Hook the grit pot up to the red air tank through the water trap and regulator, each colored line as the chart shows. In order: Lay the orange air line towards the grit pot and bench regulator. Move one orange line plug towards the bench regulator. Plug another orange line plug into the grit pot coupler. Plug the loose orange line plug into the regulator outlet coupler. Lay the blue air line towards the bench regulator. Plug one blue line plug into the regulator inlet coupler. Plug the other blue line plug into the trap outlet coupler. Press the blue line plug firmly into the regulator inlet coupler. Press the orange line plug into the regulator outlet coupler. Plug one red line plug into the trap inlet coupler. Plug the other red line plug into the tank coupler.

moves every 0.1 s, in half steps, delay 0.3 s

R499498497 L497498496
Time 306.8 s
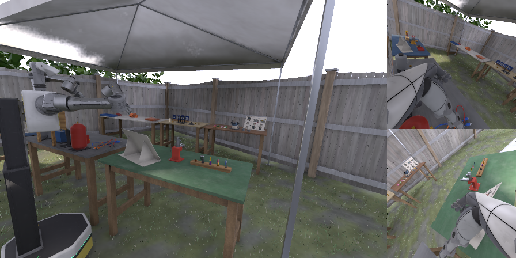C511 R337529638481556581592539494104t509490633i525612635m507613635r489613631e370513532 L218515684555564554572497431104t509510633i525388635m507387635r489387631e127468647

hold
L497500501
L496504505e497510507
L495508511498502499500e493520510
L495514515497502501500e490526515
L498520519497504501500e492536521
L502526519495506502500e495546529
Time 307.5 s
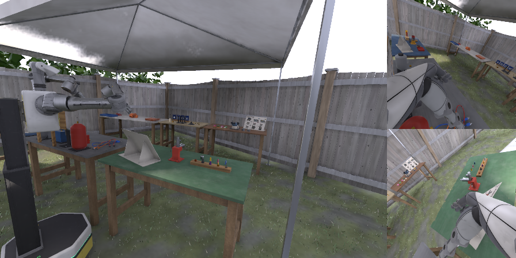C511 R337529638481556581592539494104t509490633i525612635m507613635r489613631e370512532 L218516685555564554572497431104t509510633i525388635m507387635r489387631e126470648

L508532520495508502500e500554538
L518538518496512505500
L531542515497516507500e522564555
L544546510496518509500e533566565
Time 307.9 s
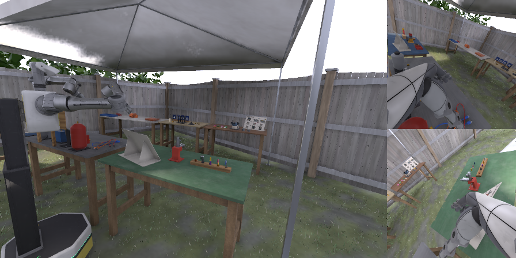C511 R337529638481556581592539494104t509490633i525612635m507613635r489613631e370513532 L218521689556566550570495428104t509510633i525388635m507387635r489387631e124477652

L557544505498522513500e547558567
L568544497501526516500e559546566
L574542489502530519500e566534561
L579536483506532520500e577522557
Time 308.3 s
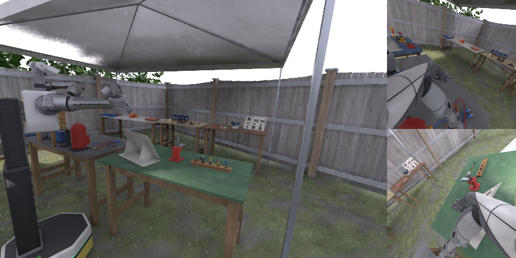C511 R337529638481556581592539494104t509490633i525612635m507613635r489613631e370512532 L224530692558571541561495421104t509510633i525388635m507387635r489387631e128489662

L579530478509532522500e584506552
L576526477513532524500e587496544
L570520474516532526500e589486536
L561516474518530527500e584478527
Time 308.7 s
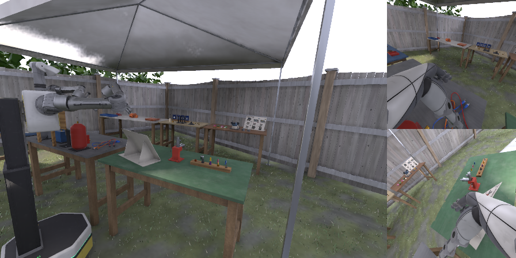C511 R337529638482556581592539494104t509490633i525612635m507613635r489613631e370512532 L240540691555578530543504410104t509510633i525388635m507387635r489387631e142496675

L553510477519526525500e582472519
L544506481520524523500e572468512
L536502484519520520500e564466506
L526500488516516517500e550472502
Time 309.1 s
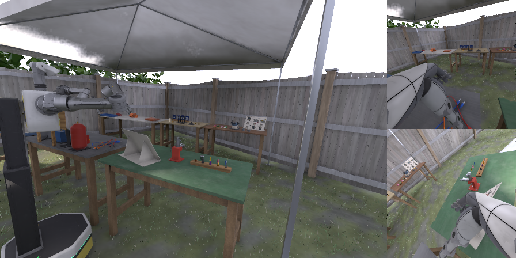C511 R337529638481556581592539494104t509490633i525612635m507613635r489613631e370512532 L255546686545585527518521404104t509510633i525388635m507387635r489387631e161493683

L520498492514512513500e540478499
L512498494511508510500e529484500
L506498496506504505500e518490500
hold
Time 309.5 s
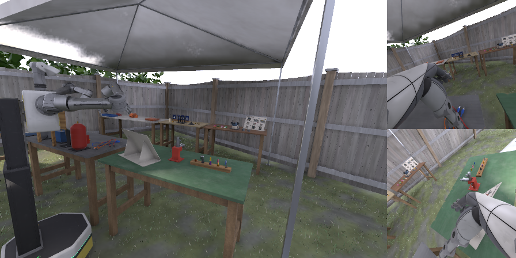C511 R337529638481556581592539494104t509490633i525612635m507613635r489613631e370512532 L263547684536587533499536407104t509510633i525388635m507387635r489387631e174486685

L499498497
L499496497500500500500
hold
L499498497
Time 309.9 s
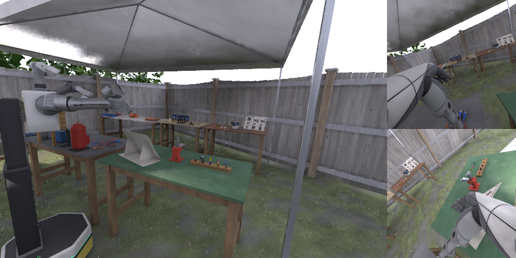C511 R337529638481556581592539494104t509490633i525612635m507613635r489613631e370513532 L265547683534587536494541409104t509510633i525388635m507387635r489387631e178483684

Rr500499500
Rr499481501
Rr499449488
Ri501500500r500435456
Rr501454447
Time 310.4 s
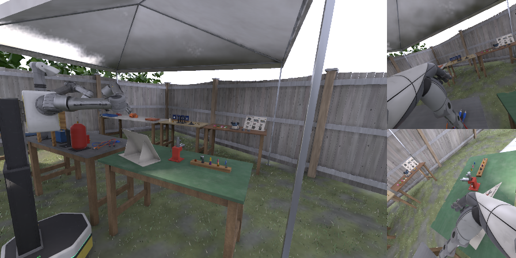C511 R337529638481556581592539494104t509490633i525612635m507613635r489612631e370512532 L265547683533587536494540409104t509510633i525388635m507387635r489387631e178483684

Rr502483459
hold
Rr501499493
Rt500503501i500498501m500499500r500501495
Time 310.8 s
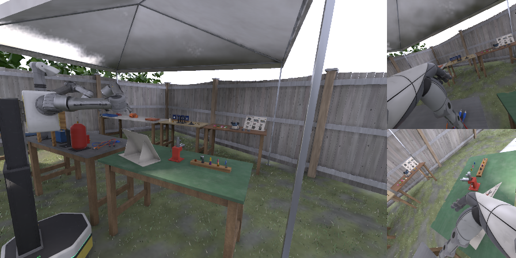C511 R337529638481556581592539494104t509490633i526612635m507613635r488543584e370512532 L265547683533587536494540409104t509510633i525388635m507387635r489387631e178483684

R499502493497496496500t501507501i500495501m500495500
R500504487494494490500t501510501i500491501m500492500
R501508480488490483500t502510500i500492499m500490500
R500512478484486477500t501509499i500497498m500489500
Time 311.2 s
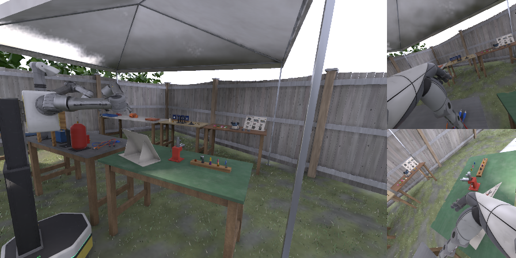C511 R337529638481556580592539494104t509491633i526611635m507612635r489543572e370512532 L265547683533587536494540409104t509510633i525388635m507387635r489387631e178483684

R499516475482484473500t501509500m500489500
R500516473480484473500t501509500i500497499m500489500
R500518473480486473500t502510500i500493500m500490500
R498518472483486472500t502510500i500490500m500489500
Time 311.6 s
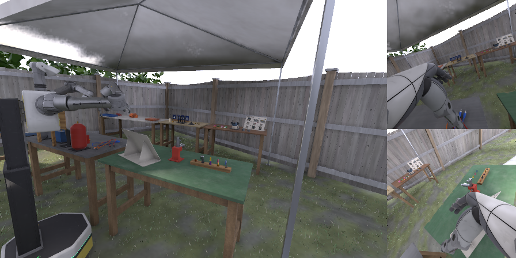C511 R337532634483566573597525499079t511505634i525600636m506599635r489544571e370510530 L265547683533587536494540409104t509510633i525388635m507387635r489387631e178483684

R498516472483486472500t502510500i500490500m500489500
R499518470482488469500t501509500i500490500m500489500
R499518470482490469500t501509500i500490500m500489500
R498518472483492470500t501509500i500489500m500495500
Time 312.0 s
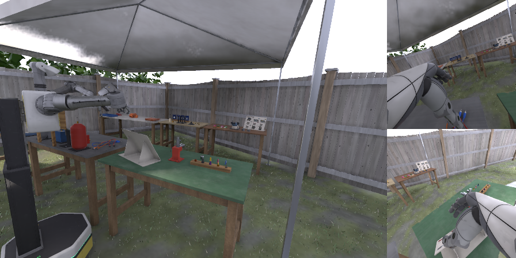C511 R338537628491578561600505508056t513516634i525591636m506585635r489544571e370506528 L265547683533587536494540409104t509510633i525388635m507387635r489387631e178483684

R498518472484492468500t501507500i500489500m500495500
R496520471484492468500t500502500i500495500m500496500
R495518473487494472500t500502500i500495500e494482517
R495516478490496475500t500505499i500496499m500497499e494470517
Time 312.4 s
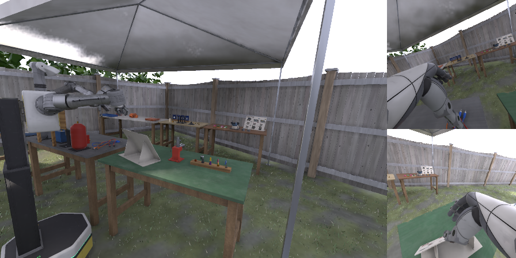C511 R339542621506586551597484516033t515527634i525578636m506574635r489544571e369503529 L265547683533587536494540409104t509510633i525388635m507387635r489387631e178483684

R497512483493498481500t500499500i500499500m501500500e492470516
R499506488494498488500t500502500i500498500m500499500e493478510
R499502493498500495500t500509498i499495499m500495499r500500498e497490505
Rt500501500i500499500m500499500r500499500
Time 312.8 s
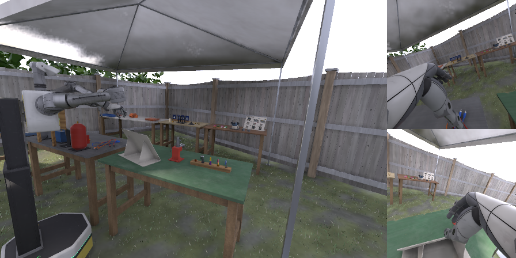C511 R339546616522587544591466523023t515532634i525571635m506570635r489544571e368498532 L265547683533587536494540409104t509510633i525388635m507387635r489387631e178483684

R499500497500500500500m500502500r500500501
Rt499495501r500500501
hold
hold
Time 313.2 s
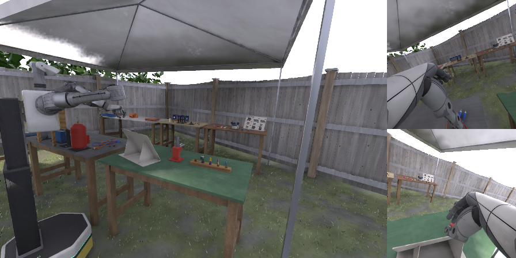C511 R339546615525587543590463523017t516535633i525569635m507568635r489543571e368495533 L265547683533587536494540409104t509510633i525388635m507387635r489387631e178483684

R497496496
R495496496
hold
hold
hold
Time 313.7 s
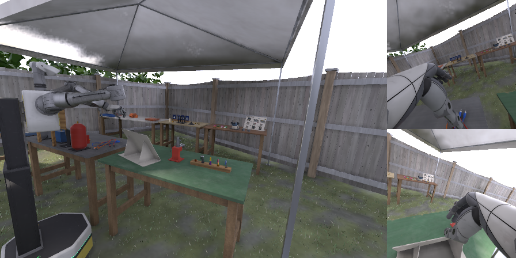C511 R339546615525587543590463523023t515531634i525570635m507570635r489543571e368495533 L265547683533587536494540409104t509510633i525388635m507387635r489387631e178483684

B500499498
B500494493
B501487484
B501480475
B501473466
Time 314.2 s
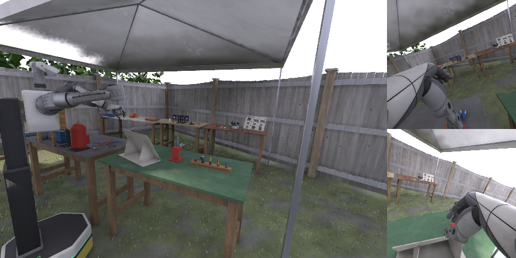C511 R339546614525587542590463523023t515531634i525570635m507571635r489543571e368495533 L266547683534587536493540409104t509510633i525388635m507387635r489387631e179483684

B501465457
B502459449
B501454442
B501449436
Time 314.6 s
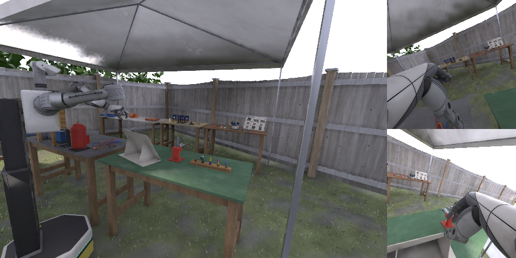C511 R352546598529587540592463515023t515531634i525570635m507571635r489543571e373495516 L285547672537587533485540410104t509510633i525388635m507387635r489387631e196483681

R498498495 B501445431
B500441426
B500438422
B500435420
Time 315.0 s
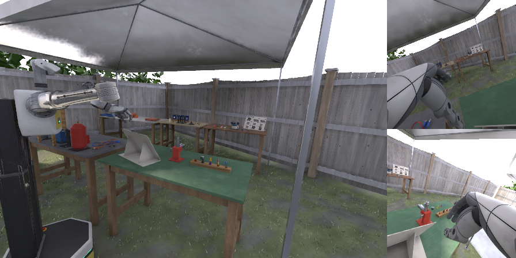C511 R376546558535587534593463499023t515531634i525570635m507571635r489543571e381495477 L323547644542587526470540414104t509510633i525388635m507387635r489387631e234483670

B500434418
B500435418
B500435418
B500436420
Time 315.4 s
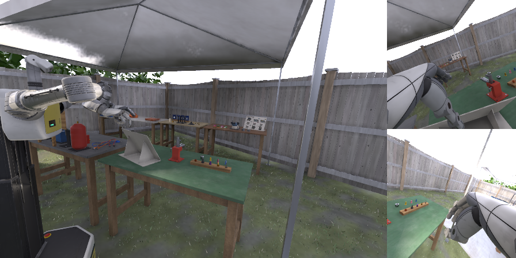C511 R395546501542587525590463477023t515531634i525570635m507571635r489543571e382495422 L364547596547587515450540423104t509510633i525388635m507387635r489387631e283483643

B500438423
B500441427
L495498502 B500445431
B501450437
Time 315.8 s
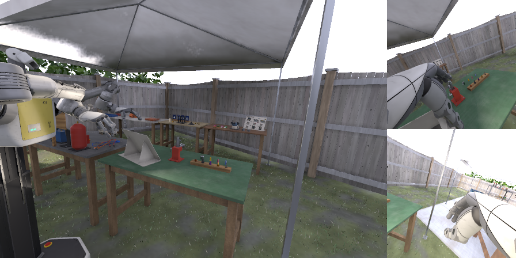C511 R400546439547587514582463456023t515531634i525570635m507571635r489543571e368495366 L393547539549587504433540438104t509510633i525388635m507387635r489387631e326483604

B501455443
B501461451
B501467458
B501474467
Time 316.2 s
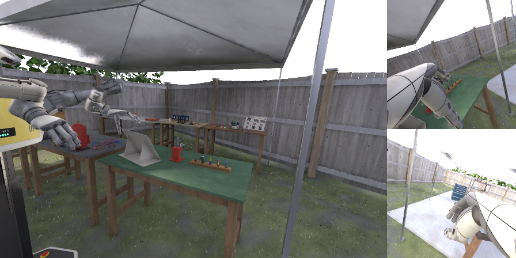C511 R393546387549587505571463440023t515531634i525570635m507571635r489543571e346495321 L406546487549587494422541452104t509510633i525388635m507387635r489387631e354483563

B501481476
B501488485
hold
B501499499
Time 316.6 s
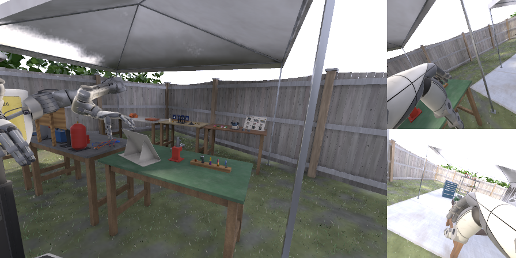C511 R384546359549587499564463432023t515531634i525570635m507571635r489543571e328495297 L408547456548587489417541462104t509510633i525388635m507387635r489387631e367483536

B503501499
B506501498
B508502498
B511502497
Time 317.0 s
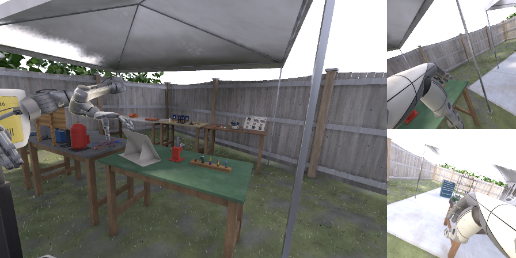C511 R383546355549587498563463431023t515531634i525570635m507571635r489543571e324495292 L409547452548587487416540463104t509510633i525388635m507387635r489387631e369483529

B513503496
B515503496
B518503495
B520504494
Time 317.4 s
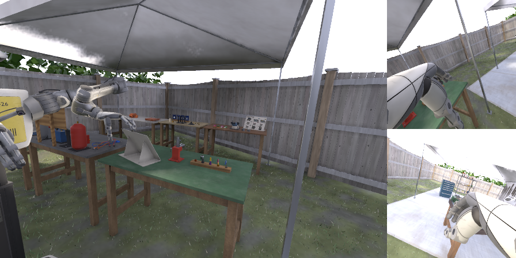C511 R386546353549587497562463431023t515531634i525570635m507571635r489543571e326495291 L413547450548587487416541464104t509510633i525388635m507387635r489387631e374483528

B522504493
B525504492
B527505491
B529506491
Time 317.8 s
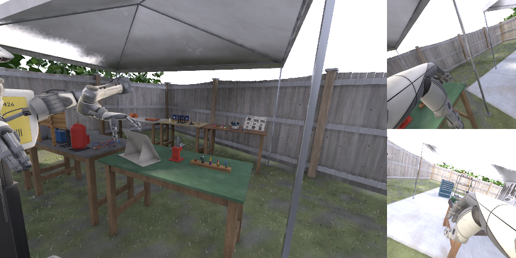C511 R393546351549587497561463430023t515531634i525570635m507571635r489543571e332495289 L422547447547587486415540465104t509510633i525388635m507387635r489387631e383483526

B531506491
B533506490
B535506489
B537506488
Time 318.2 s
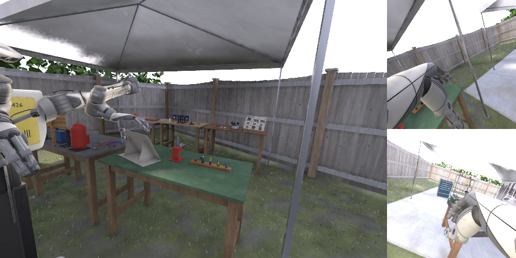C511 R403546346549587495559463428023t515531634i525570635m507571635r489543571e340495286 L434547441547587485415540468104t509510633i525388635m507387635r489387631e397483522

B539507488
B541508487
B542508487
B544508487
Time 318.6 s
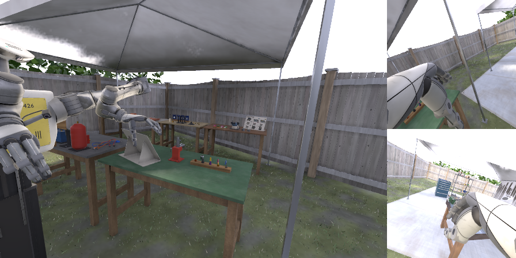C511 R416546340549587494556463426023t515531634i525570635m507571635r489543571e350495282 L450547434546587483413540470104t509510633i525388635m507387635r489387631e415483516

B546508486
B547508485
B548508485
B550509484
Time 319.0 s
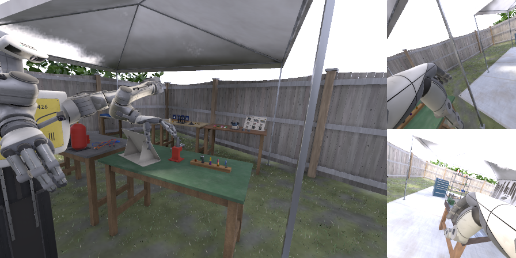C511 R431546332549587492553463424023t515531634i525570635m507571635r489543571e363495277 L469547425546587481412540474104t509510633i525388635m507387635r489387631e437483508

B551509484
B553509484
B553509484
B555510483
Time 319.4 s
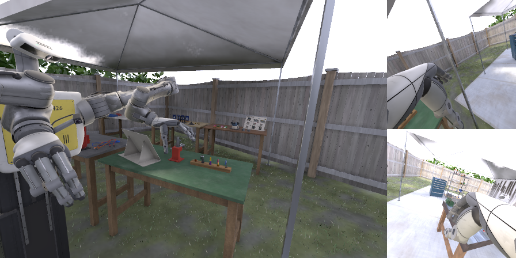C511 R448546322548587489550463422023t515531634i525570635m507571635r489543571e377495270 L490547413545587479411541478104t509510633i525388635m507387635r489387631e461483497

B555510483
B556510482
B557510482
B558510482
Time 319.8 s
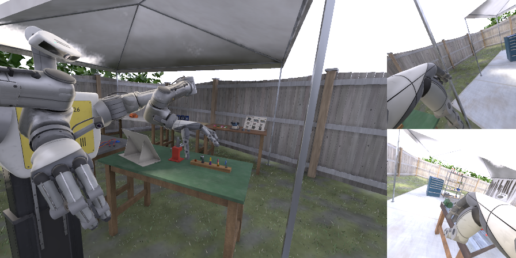C511 R466546310548587487546463419023t515531634i525570635m507571635r489543571e392495262 L513547399544587477410540483104t509510633i525388635m507387635r489387631e488483485

B558510482
B559510482
B559510482
B559510482
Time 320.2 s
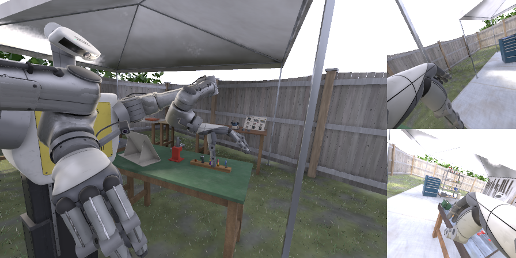C511 R484546296547587484541463417023t515531634i525570635m507571635r489543571e408495253 L536547382542587475409540487104t509510633i525388635m507387635r489387631e516483470

B559511482
B559511482
B559510481
B558510481
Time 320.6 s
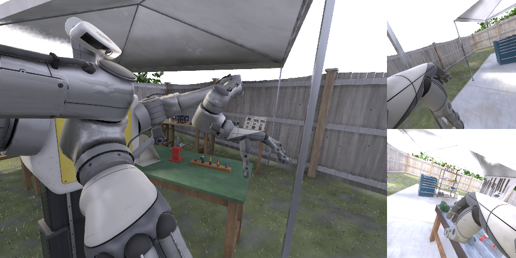C511 R503546281546587482537463415023t515531634i525570635m507571635r489543571e424495242 L559547364541587472409540492104t509510633i525388635m507387635r489387631e543483453

B558510482
B558510482
B558510482
B557510482
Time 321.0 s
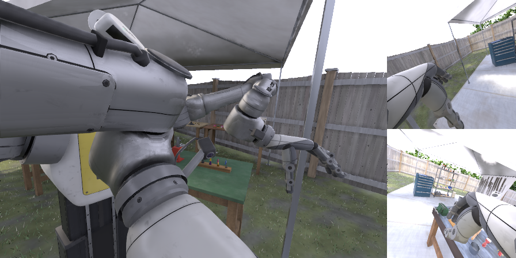C511 R520546266545587479532463413023t515531634i525570635m507571635r489543571e439495230 L581547345539587470409540498104t509510633i525388635m507387635r489387631e570483434

B557510483
B556510483
B554510483
B553509483
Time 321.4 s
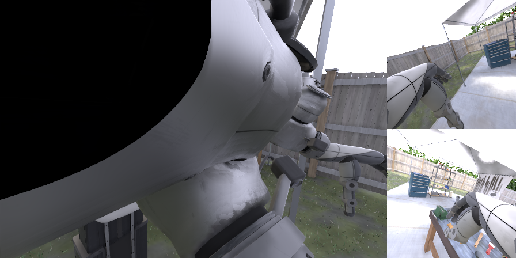C511 R536546249544587477527463411023t515531634i525570635m507571635r489543571e454495218 L601547325538587468409540502104t509510633i525388635m507387635r489387631e595483415

B553509484
B551509484
B550509484
B549509485
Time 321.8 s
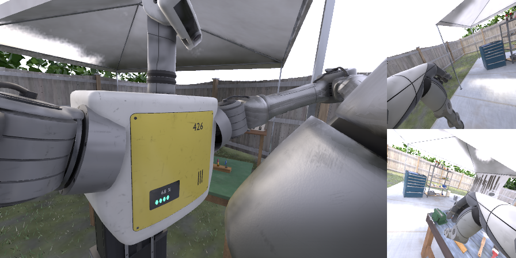C511 R550546233542587475523463410023t515531634i525570635m507571635r489543571e467495206 L619547306536587466409540507104t509510633i525388635m507387635r489387631e618483395

B548509486
B546508486
B544508486
B542507487
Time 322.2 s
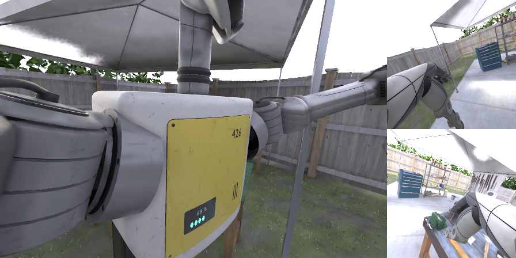C511 R563546217541587473519463409023t515531634i525570635m507571635r489543571e478495194 L635547287534587465409540511104t509510633i525388635m507387635r489387631e638483376

B541507487
B539507488
B537507488
B535506489
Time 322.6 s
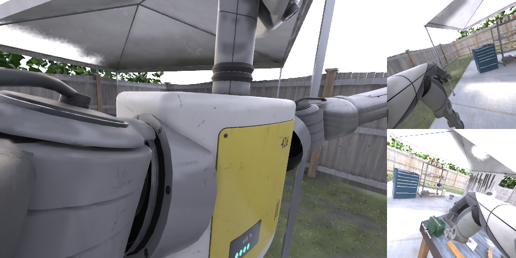C511 R573546203540587471515463408023t515531634i525570635m507571635r489543571e488495183 L648547269533587463410540515104t509510633i525388635m507387635r489387631e655483358

B534506490
B531506490
B529506491
B527505492
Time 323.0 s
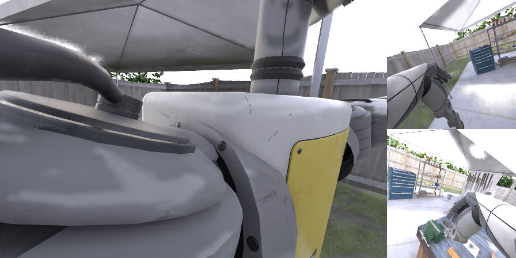C511 R581546191539587470512463408023t515531634i525570635m507571635r489543571e495495174 L658547254532587462410540518104t509510633i525388635m507387635r489387631e669483342

B525504492
B523504493
B520504494
B518503494
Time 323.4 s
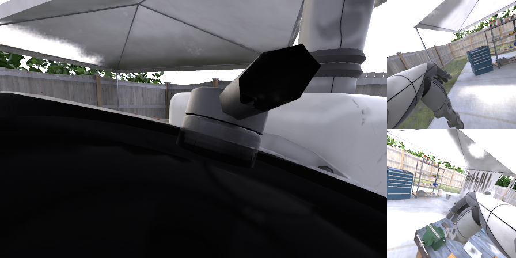C511 R587546181538587469509463408023t515531634i525570635m507571635r489543571e501495166 L666547243531587461411540521104t509510633i525388635m507387635r489387631e680483330

B516503495
B513503496
B511502496
B509501497
